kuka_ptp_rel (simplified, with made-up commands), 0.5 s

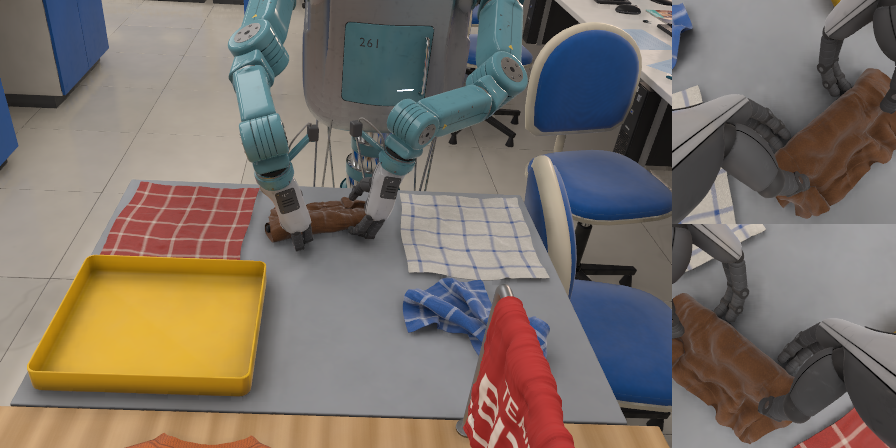R joints 80 10 -62 26 74 -90 -6, 569 -180 34, -69 -3 -72, 66 37 -65, 49, tips 15 14 124, 21 81 125, 4 75 125. L joints 71 -2 -62 52 62 -81 65, 530 -69 34, -57 -42 -71, -75 -9 65, 48, tips 15 -14 125, 21 -80 125, 4 -74 125. Torso joints 270. Base. Camera 1530 -126 685, -83 2 -56, -1 100 5

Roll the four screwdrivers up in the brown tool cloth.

R: PTP_REL {A1 0.80, A2 -0.31, A3 1.25, A4 -0.47, A5 -0.84, A6 1.67, A7 -0.86}
R: GRIP(54.9)
R: SET_index({index_x 0.0, index_y -1.8, index_z -0.1})
R: SET_middle({middle_x 0.5, middle_y 6.2, middle_z -0.2})
L: PTP_REL {A1 3.25, A2 1.10, A3 -5.25, A4 0.16, A5 3.64, A6 2.76, A7 1.11}
L: GRIP(55.9)
L: SET_middle({middle_x 1.2, middle_y -8.4, middle_z -0.8})
SET_torso({t1 1.1})
